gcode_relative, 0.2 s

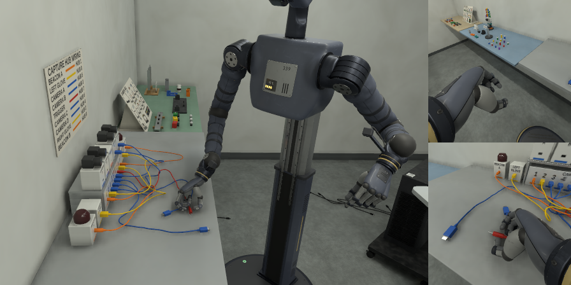R 402 -152 3, 33 46 -83, 82 -58 0, 12, tips 18 28 107, 18 66 107, 6 43 74, -10 40 66, -21 39 60. L 265 371 241, 19 -49 -85, -93 -36 0, 17, tips 15 -24 124, 15 -69 126, 6 -43 74, -9 -40 66, -21 -39 60. Base. Camera 1180 630 776, -69 -60 -40, -67 74 5

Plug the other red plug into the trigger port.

T1 G91 G1 X-0.1 Y0.7 Z-4.6
T2 G91 G1 X0.0 Y0.0 Z0.0 A0.0 B0.0 C0.0 S17.0
